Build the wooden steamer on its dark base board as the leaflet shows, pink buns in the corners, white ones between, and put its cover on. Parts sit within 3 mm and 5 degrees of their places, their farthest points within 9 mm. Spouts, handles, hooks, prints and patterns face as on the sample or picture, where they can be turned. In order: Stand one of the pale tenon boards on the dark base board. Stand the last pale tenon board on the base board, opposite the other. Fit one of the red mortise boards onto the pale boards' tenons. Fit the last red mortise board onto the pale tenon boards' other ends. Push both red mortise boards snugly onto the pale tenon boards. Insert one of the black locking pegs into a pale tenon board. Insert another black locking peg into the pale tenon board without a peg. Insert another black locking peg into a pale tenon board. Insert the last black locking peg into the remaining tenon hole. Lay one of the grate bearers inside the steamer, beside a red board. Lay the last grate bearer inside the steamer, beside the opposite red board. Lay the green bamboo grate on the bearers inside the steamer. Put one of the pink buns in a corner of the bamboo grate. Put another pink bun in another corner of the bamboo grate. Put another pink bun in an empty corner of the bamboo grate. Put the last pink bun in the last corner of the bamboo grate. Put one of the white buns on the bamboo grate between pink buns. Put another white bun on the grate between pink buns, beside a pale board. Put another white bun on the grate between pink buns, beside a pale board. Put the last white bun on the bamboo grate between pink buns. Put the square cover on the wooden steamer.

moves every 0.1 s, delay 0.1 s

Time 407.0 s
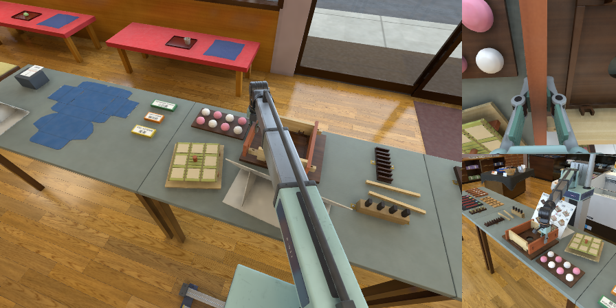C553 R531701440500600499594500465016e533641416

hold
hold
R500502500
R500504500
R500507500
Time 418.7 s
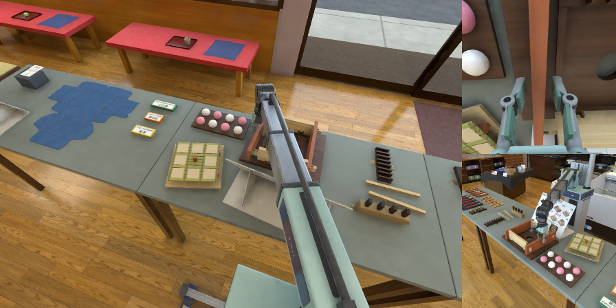C553 R537702438500600500594500465038e539641414

R500511500
hold
R500502500
R500501500500500500462
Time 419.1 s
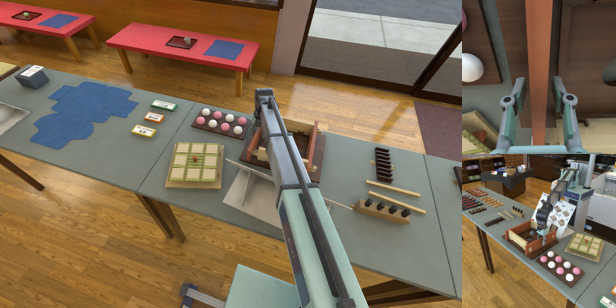C553 R537706438500600500594500465038e539646414

hold
hold
hold
hold
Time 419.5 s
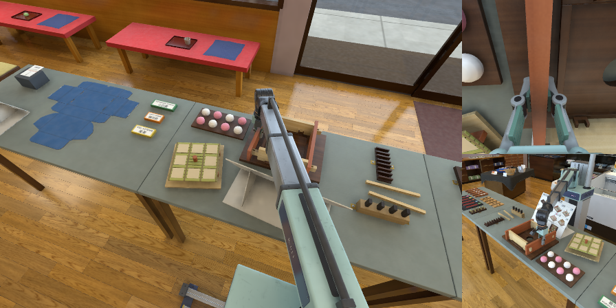C553 R537707438500600500594500465016e539646414

hold
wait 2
R503500499
R506500498
R511500496
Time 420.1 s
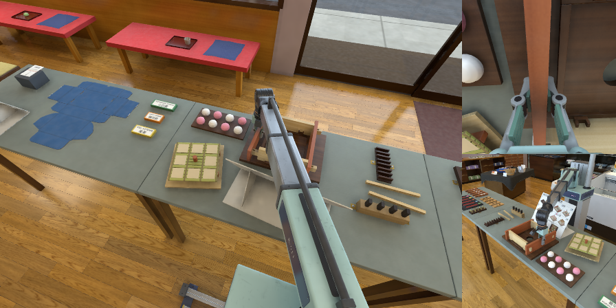C553 R537707438500600500593500464016e539646414

R514500495
R514500495
R511500496
R507500497500500500500
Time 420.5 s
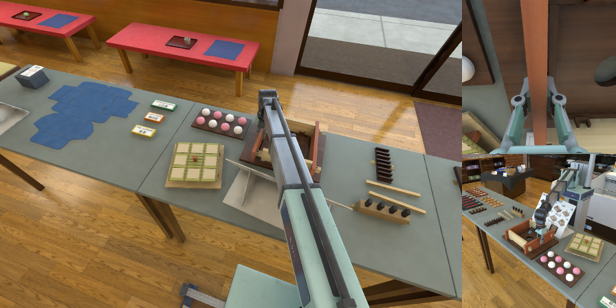C553 R541707437500600500594500465016e542646412

hold
hold
R501500500500500500511
hold
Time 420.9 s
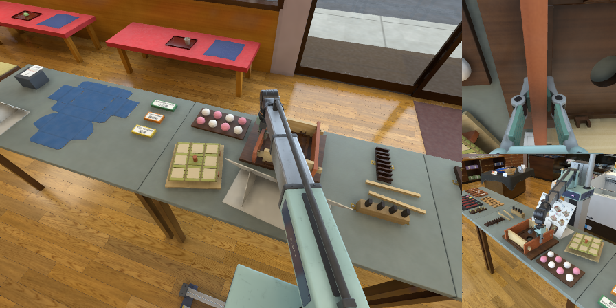C553 R543707436500600500594500465016e543646412

hold
hold
R500499500
R500493500
R500485500
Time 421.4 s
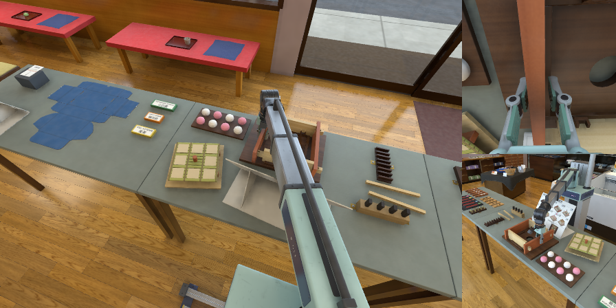C553 R543707436500600500594500465027e544646412

R500471500
R500461499
R502459499
R507464497
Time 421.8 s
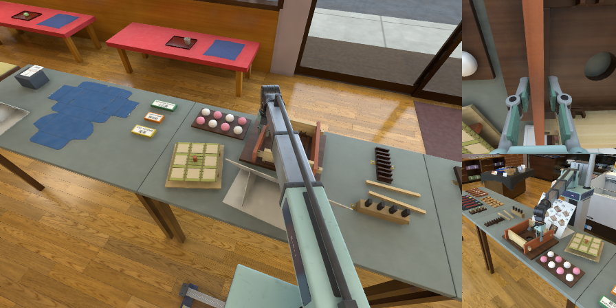C553 R543699436500600500594500465027e544640411

R521474493
R537483487500500500511
R554490480
R567494475
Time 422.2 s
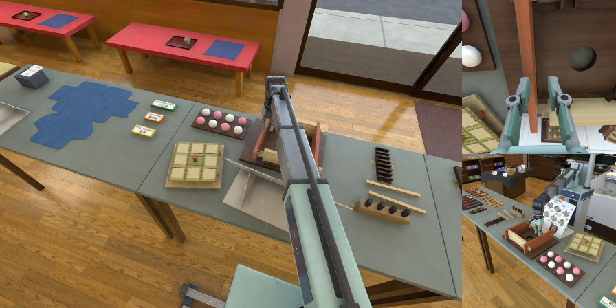C553 R548689434500600500594500465027e548631409

R574497472
R577499471
R578500471
R577501472
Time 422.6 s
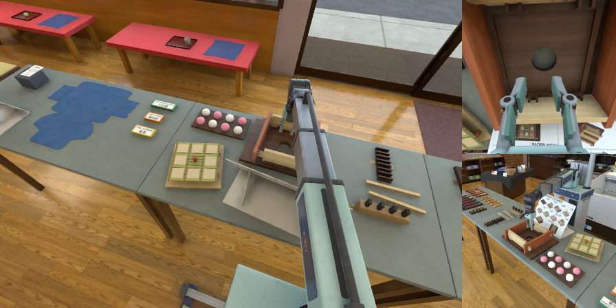C553 R571688426500600500594500465038e568630401

R572502474
R563503477
R547504483
R532505488
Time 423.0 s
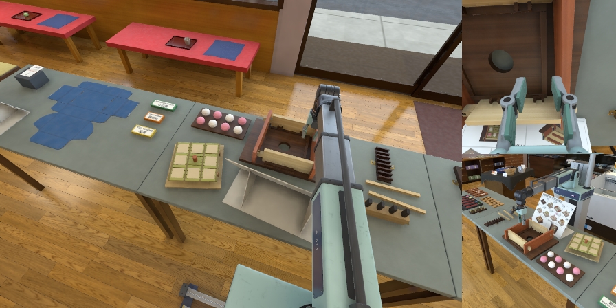C553 R594688417499600500594501465038e588630393

R517504494
R508502497
hold
hold
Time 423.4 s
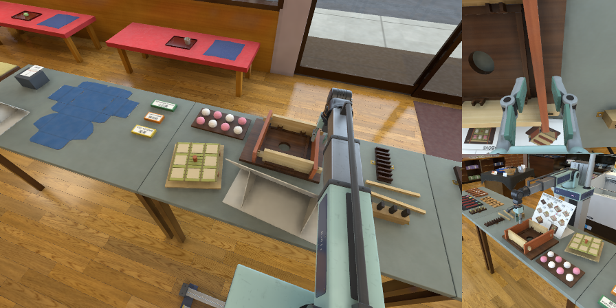C553 R602689414500600500594500465038e595631390

hold
R500505500
R499511500
R499522500
R500531500
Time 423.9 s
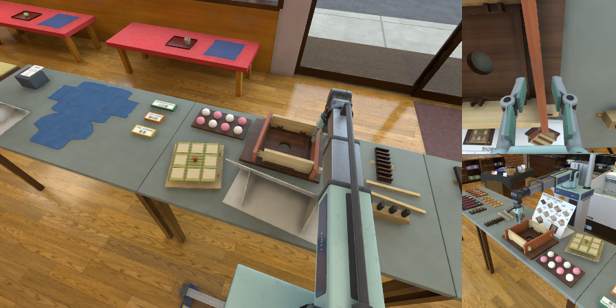C553 R603691414500600500594500465038e595632390

R500536500
R500536501
R500529500
R500520500
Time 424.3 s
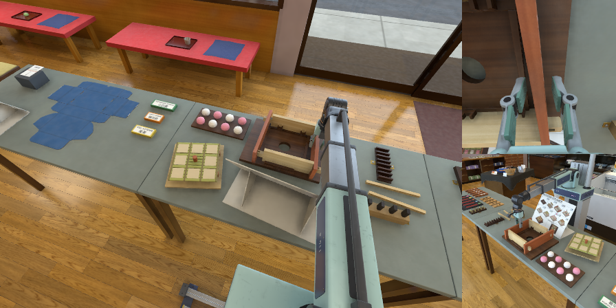C553 R602701414500600500594500465038e595641390

R500511500
R500505500
hold
R500500500500500500462
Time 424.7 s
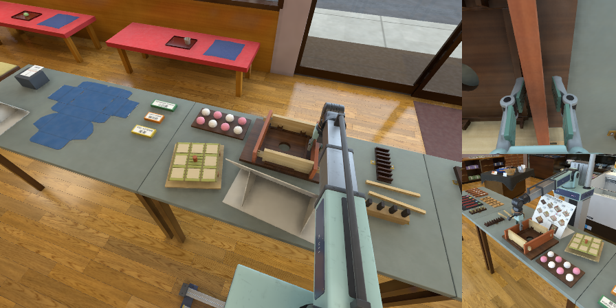C553 R602706414500600500594500465038e595646390

R500500500
hold
hold
hold
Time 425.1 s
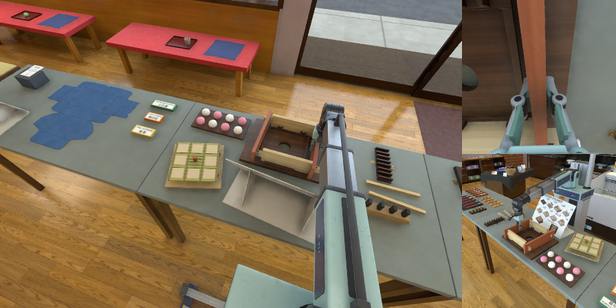C553 R602706414500600500594500465016e595646390

hold
R497500501
R495500502
R490500504
R488500504
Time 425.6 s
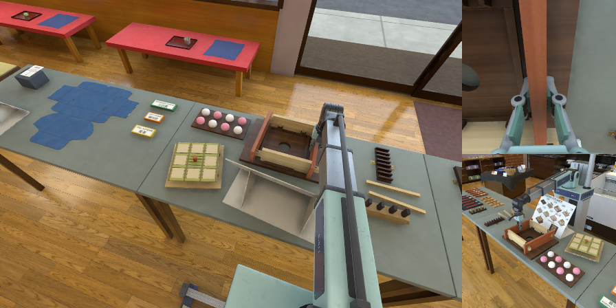C553 R602707414500600500594500465016e595646390

R488500504
R491500503
hold
hold
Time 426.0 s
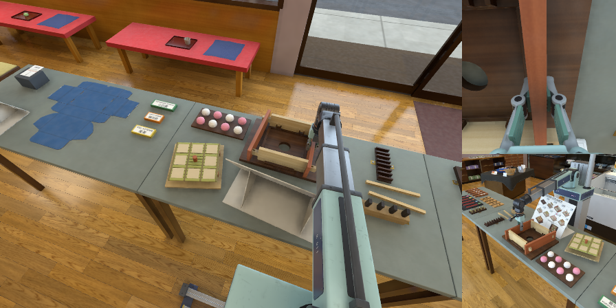C553 R598706416500600500594500465016e592646391

R499500501
hold
hold
R499500500500500500511
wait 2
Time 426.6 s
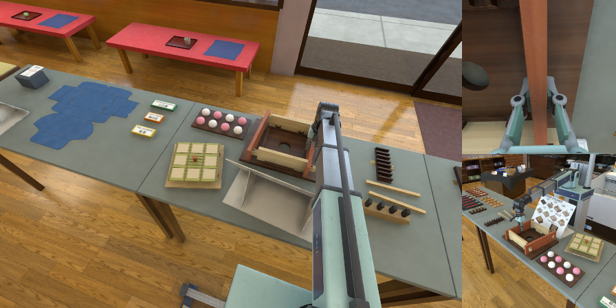C553 R598707416500600500594500465023e591646392

hold
R501496500
R501490500
R500479500
R500465500
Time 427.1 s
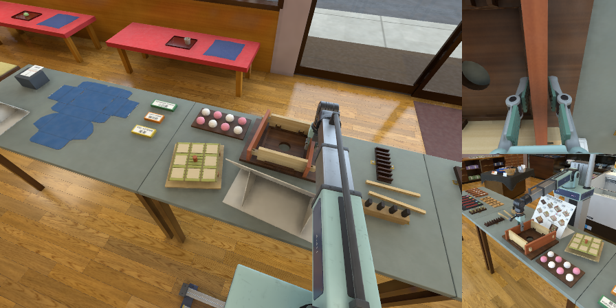C553 R598705416500600500594500465027e591645392

R498459500
R496460501
R486469505
R472479511
